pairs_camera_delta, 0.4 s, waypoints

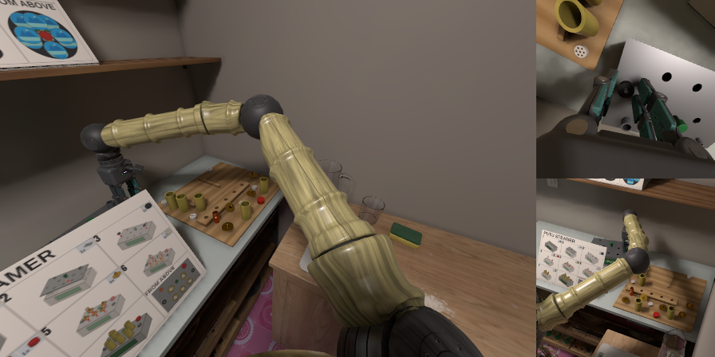R -492 75 701, 0 83 55, -27 53 -80, 35. Base. Camera 570, 0 -83 -56

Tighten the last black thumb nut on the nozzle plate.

position x=+0 y=+0 z=+0 rotation rx=+0.0 ry=+0.2 rz=+0.1 grip=-17 | base forward=+0 left=+0 turn_left=+0.0
